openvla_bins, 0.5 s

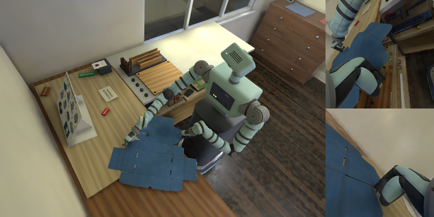R -251 260 1327, -41 81 42, -52 17 -83, 0, tips 18 37 67, 14 41 105, 5 37 62. L 166 215 1422, 9 63 77, 98 9 -19, 0, tips 18 -37 68, 15 -40 105, 5 -36 62. Base. Camera 2050, 9 -61 -79

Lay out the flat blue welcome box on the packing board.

129 129 127 127 128 128 0 128 128 128 128 128 128 128 128 128 132 122 115 128 125 127 0 128 128 128 128 128 128 128 128 128 128 128 128
